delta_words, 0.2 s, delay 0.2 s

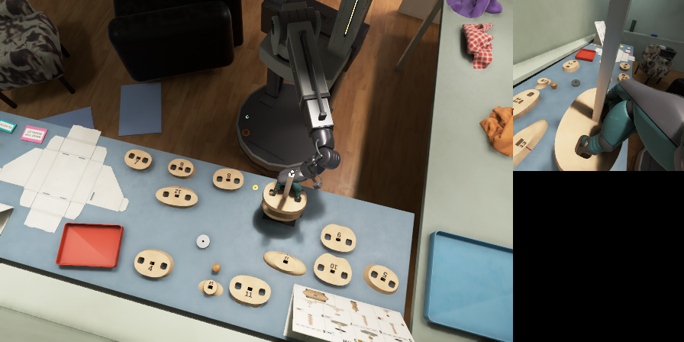R 104 1225 348, -12 87 -48, -97 0 24, 38, tips 15 5 123, 14 84 123, 7 32 70, -8 29 65, -17 31 57. Base. Camera 2178, 0 94 34, 100 0 0

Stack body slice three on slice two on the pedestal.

R down 70 tipaway 0 close 15t502536493i504467496m500500500r500500498l501500501 B500500500
